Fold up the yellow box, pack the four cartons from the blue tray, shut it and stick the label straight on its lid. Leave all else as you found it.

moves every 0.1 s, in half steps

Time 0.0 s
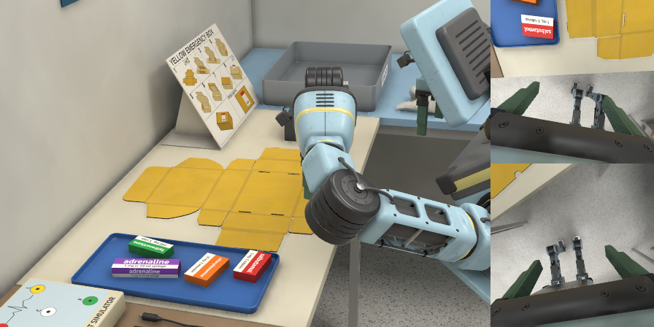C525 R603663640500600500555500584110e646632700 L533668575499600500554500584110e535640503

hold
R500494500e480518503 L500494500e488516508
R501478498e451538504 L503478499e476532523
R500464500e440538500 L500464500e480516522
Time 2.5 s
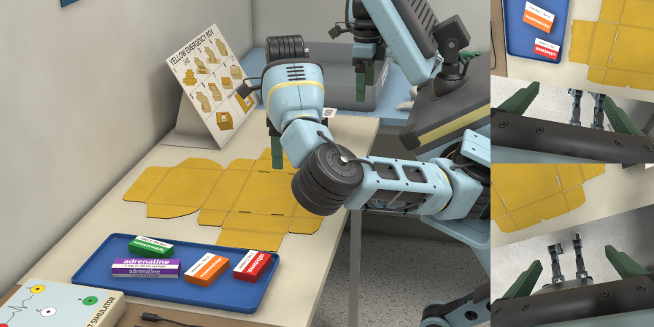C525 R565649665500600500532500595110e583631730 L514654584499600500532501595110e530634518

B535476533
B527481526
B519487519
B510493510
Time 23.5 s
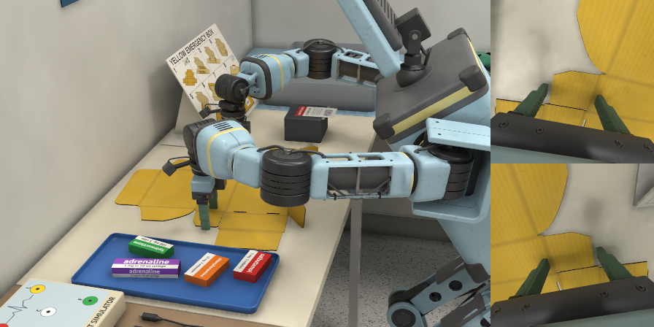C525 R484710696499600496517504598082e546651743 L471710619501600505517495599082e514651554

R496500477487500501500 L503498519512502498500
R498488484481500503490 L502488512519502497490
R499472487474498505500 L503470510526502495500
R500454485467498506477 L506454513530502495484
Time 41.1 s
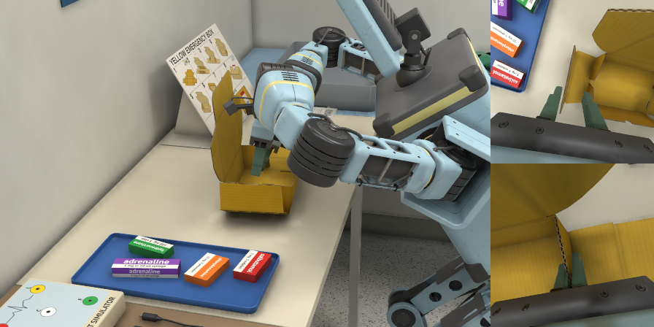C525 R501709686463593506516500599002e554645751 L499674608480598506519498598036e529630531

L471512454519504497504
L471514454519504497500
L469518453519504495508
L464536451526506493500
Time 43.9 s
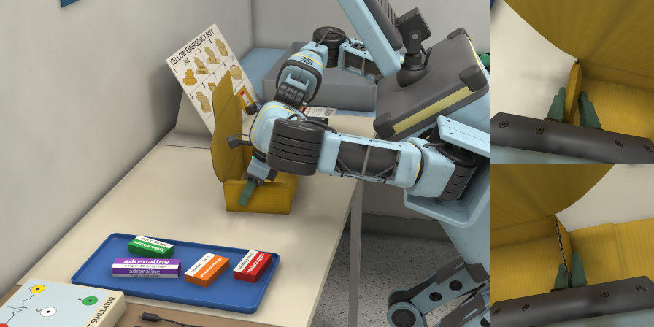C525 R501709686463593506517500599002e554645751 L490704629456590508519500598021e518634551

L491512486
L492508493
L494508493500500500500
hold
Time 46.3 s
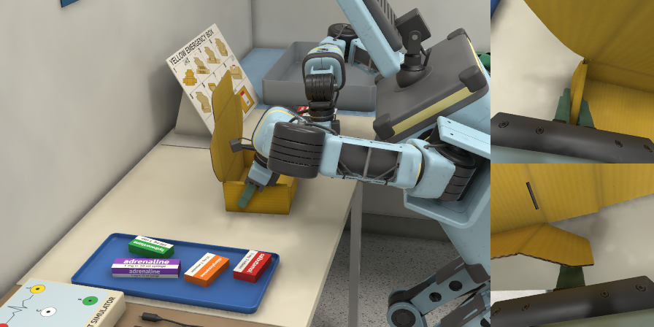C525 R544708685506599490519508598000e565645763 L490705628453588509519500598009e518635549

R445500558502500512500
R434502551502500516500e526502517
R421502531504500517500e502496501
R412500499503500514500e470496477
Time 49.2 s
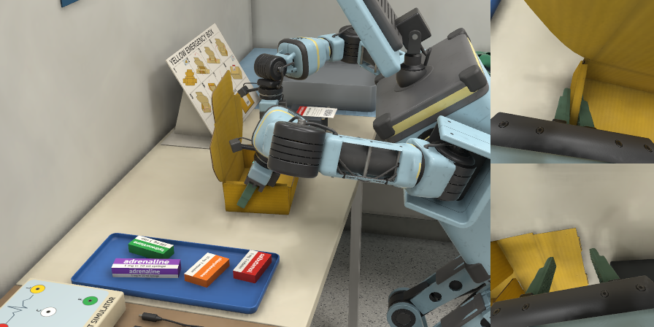C525 R510705721498600490518510598060e574648769 L490705628453588509519500598009e518635550

R494502500501500498500
R492504499
hold
hold
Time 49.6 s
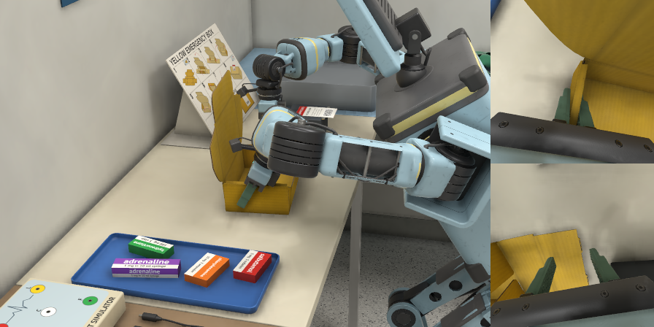C525 R509705721498600491518509598060e574648769 L490705628453588509519500598009e518635550

hold
R500516496
R501530492
R499534493
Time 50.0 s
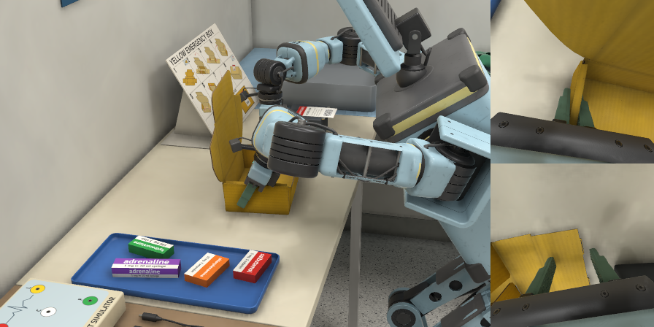C525 R510708720498600491518509598060e573650769 L490705628453588509519500598009e518635550

R496526494
R494516487
R493516480
R493514475
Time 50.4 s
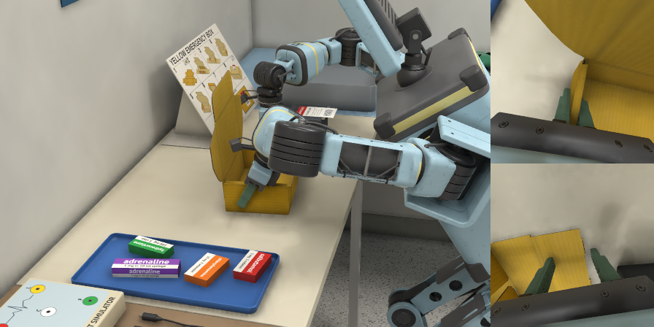C525 R510710719499600494519506598062e572650768 L490705628453588509519501598009e518635550

R491510473
R492504477488500502500
R493492484486500503496
R494474483477498504500
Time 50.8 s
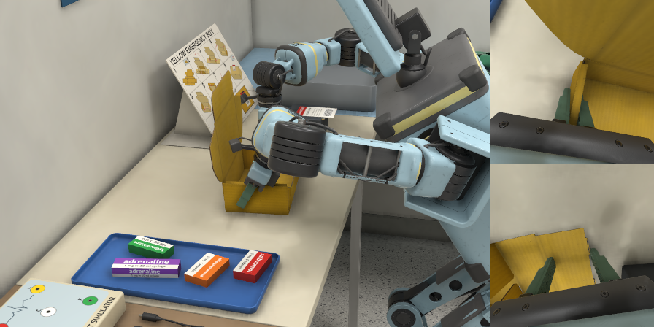C525 R509709717498599489519511598061e571650768 L489705628453588509519501598009e518635549

R495454481470498505491
R494444476463498507500
R493444465460498508489e526502515
R490452460460498510500e523502511
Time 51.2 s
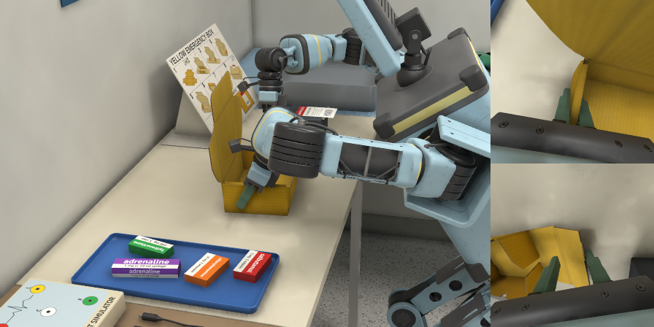C525 R508697712493594465517535592045e577650771 L489705627452588509519500598009e518635549

R490458455461498510489
R490472449466498515500
R487488445472498517492
R489510446480498518500
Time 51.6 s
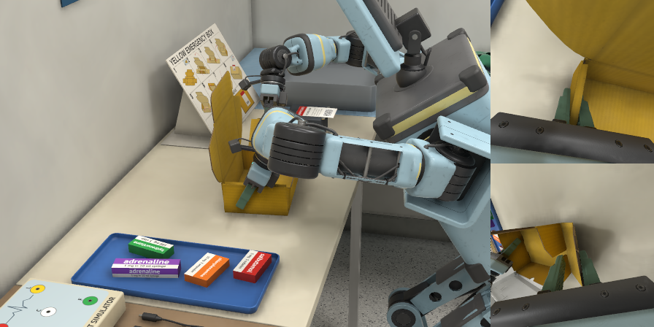C525 R506692701484582445511557582027e580653772 L489705627452588509519500598009e518635549

R491522453486498520500
R494524476493500519500
R497520501501500513500
R501512524514502508500
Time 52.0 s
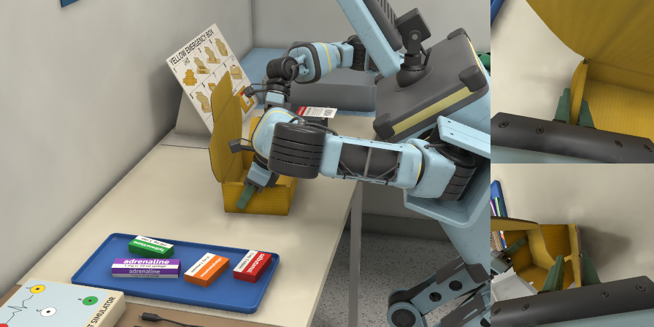C525 R506697697475579444503559581026e582656774 L489705627452588509519501598009e518635549

R505506543525506501500
R507512563534508496500e511476504
R507520569533506494500e511482504
R503516546521504496503e506490500
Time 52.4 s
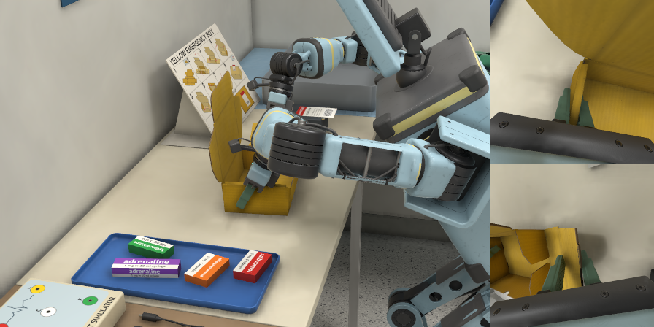C525 R508699710474589463508540591027e585653775 L489705627453588509519500598009e518635549

R499508519
hold
R497502503500500500490
hold
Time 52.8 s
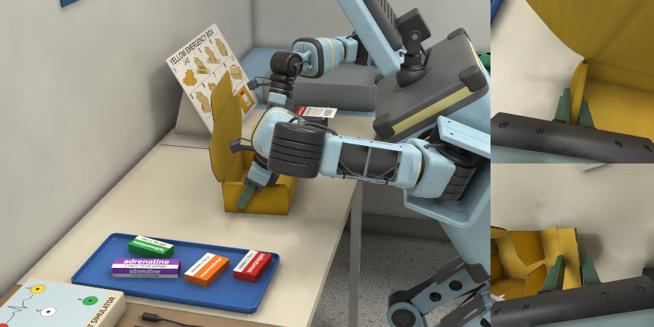C525 R508699711474590464509539592022e585653775 L489705627452588509519500598009e518635549

R497502501
hold
R497502501503500499490 L500528500
R497502501503500499490
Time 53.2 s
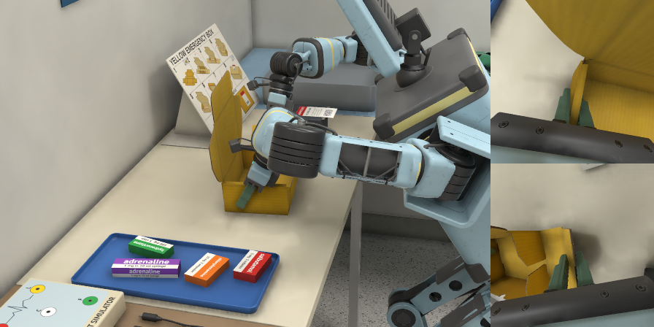C525 R508699710474590464509539592014e585653775 L489705627453588509519500598009e518635549

R498502506503500499493
R498502506502500501493
R499504508503500499495
hold
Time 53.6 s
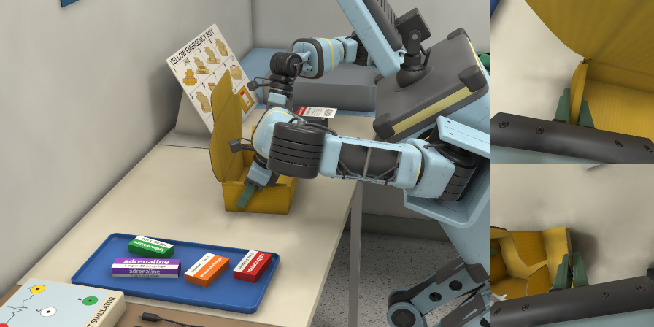C525 R508699709474589463509540591005e585653775 L489705628453588510519499598009e518635550

R498502510
hold
hold
R498502510504500500517
hold
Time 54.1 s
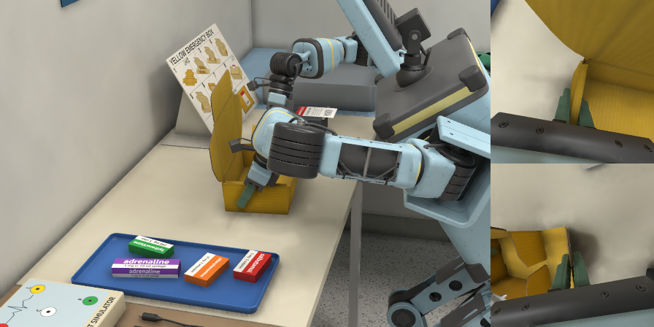C525 R508699710474589463509541591007e585653775 L489705628453588510519499598009e518635550

R499502508
hold
hold
hold
hold
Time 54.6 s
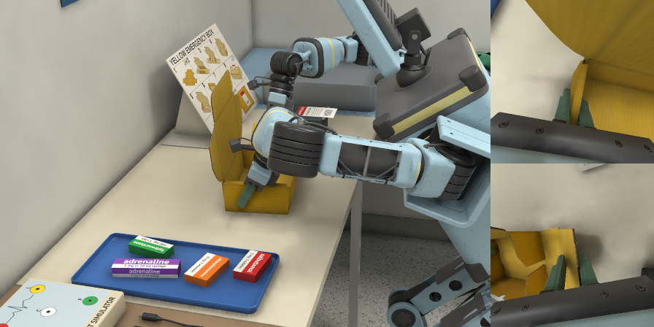C525 R508699711474590464509539592022e585653775 L489705628453588509519500598009e518635550

R496502499503500499490
R496502499503500499490
R497502503500500500492
R499502504500500500493
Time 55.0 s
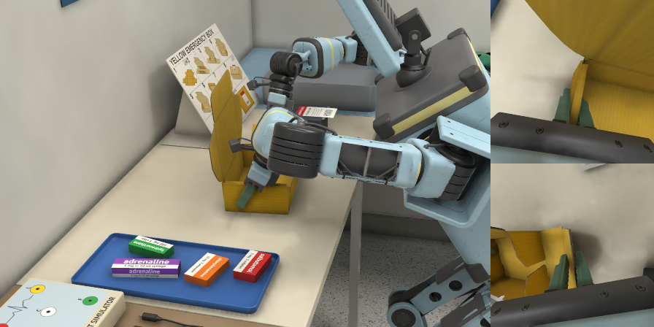C525 R508699710474590465509538592013e585653775 L489705628453588510519499598009e518635549

R499502504503500499494
hold
R498502510
hold
hold
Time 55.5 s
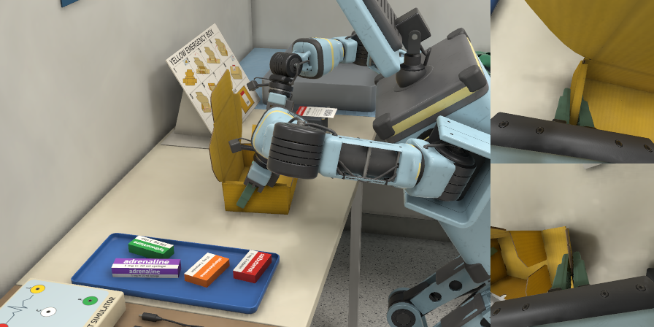C525 R508699710474589463509540591006e585653775 L489705628453588510519499598009e518635549

hold
R498502510504500500500
hold
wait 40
R490482498520504497500
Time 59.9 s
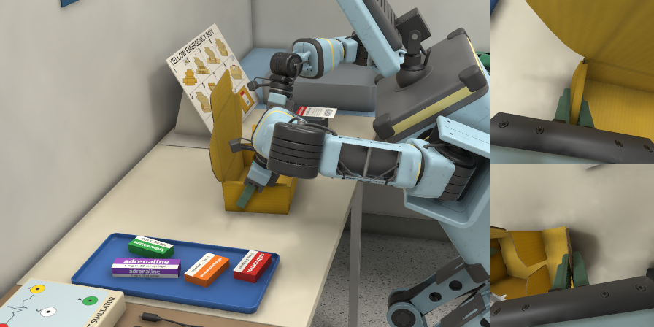C525 R508699710474589463509540591006e585653775 L489705628453588510519499598009e518635549

R484462487535506494500
R484448474542508493490
R485446466539508494500
R487450456539508494500
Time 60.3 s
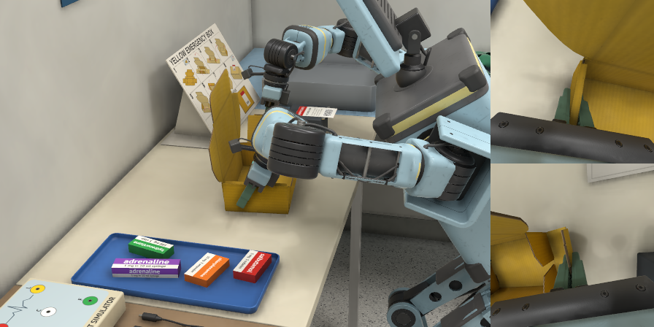C525 R506690704478597489516515598003e571643766 L489705628453587510519498598009e518635549

R486456449536506495500e430432422
R487466441536504497500
R486474438536506497500
R485484440533506498500
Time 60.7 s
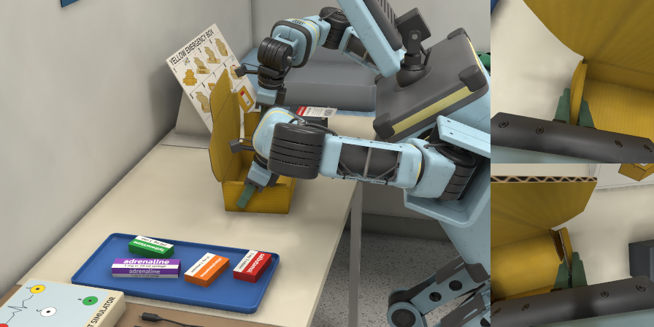C525 R503681690483597520520484597002e556630747 L489705628453587511519498598009e518635549

R487492447527508498510
R488498470515506500508
R494502489
hold
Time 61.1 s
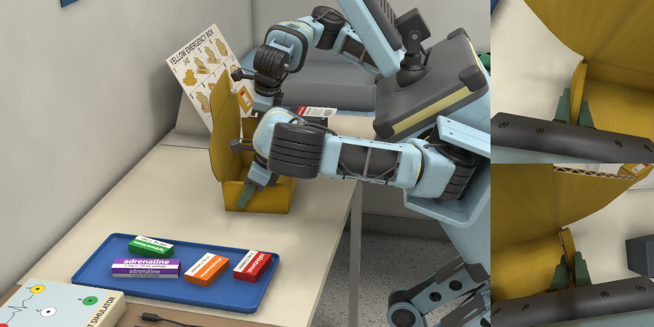C525 R502680685485594530522474594011e549626735 L489705628453587510519499598009e518635549

R499498504496500500511
R503482529484498502500
R509466559470494505521
R512468584463492507500e583524615
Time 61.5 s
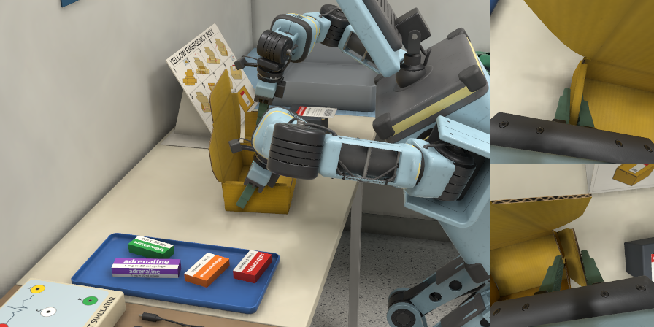C525 R504675694481597514520490597032e555628746 L489705628453587510519499598009e518635549

R512484593461492506508e593538612
R514506596463492507500e599554604
R512524595463492507508
R508542583463492507500
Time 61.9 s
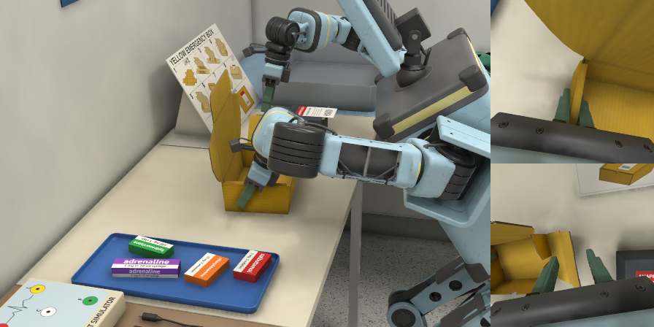C525 R507677715476596485514519597048e576639768 L489705628453587510519499598009e518635549

R505556562464492505506
R500566528464492505500
R493568495463492507504
R486560460463492507500
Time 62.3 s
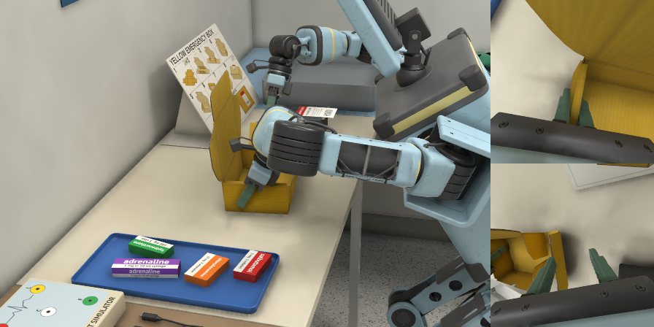C525 R508689720474588461507542590058e589652776 L489705628452587508519501598009e518635550

R483546435465492506500e490526498
R481526419475494503500e473512491
R481510417485496500500e464506488
R482498420492498499500e455498482
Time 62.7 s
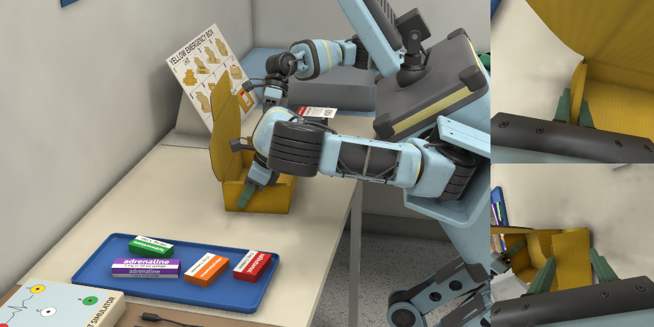C525 R504695703473577442502560580058e585656775 L489705628452587509519500598009e518635550

R485490423498500499497e454490480
R486486428506502500500e448480473
R488488433512502498500e446472472
R494502422515502495500
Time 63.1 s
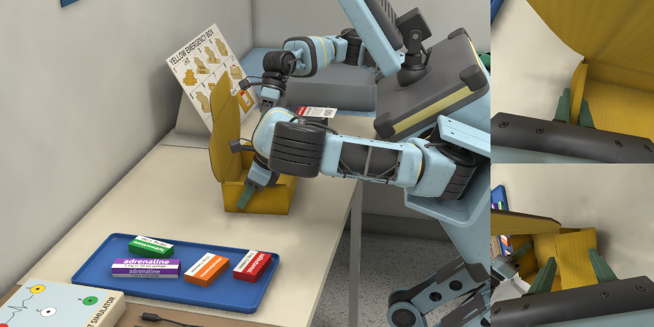C525 R501690691472582450504553585057e575651770 L489706627452587508518501598009e518635549

R501520421520504493500
R504538431523504490500
R505556450527506487500
R506572468529508488500
